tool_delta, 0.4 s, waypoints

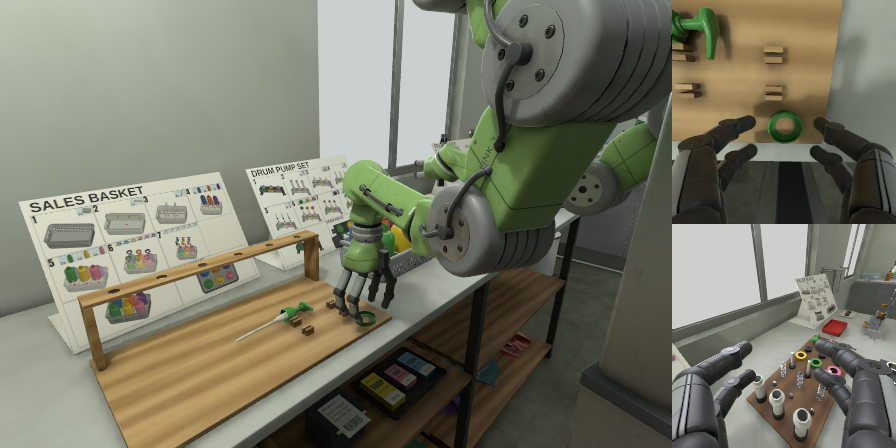R 307 196 1132, 12 24 96, 99 0 -12, 68, tips 18 -42 146, 18 42 146, -18 42 147, -18 -42 147. L 60 392 657, 0 100 0, 73 0 69, 62, tips 19 39 146, 18 -39 146, -18 -39 146, -18 39 146. Base. Camera 1276, 0 31 95, 100 0 0

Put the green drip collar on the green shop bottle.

R500500500500500500501t500500500i500500500m500500500r500500500 L500500504500500500499t500498500i500502500m500502500r500497500 B500500500
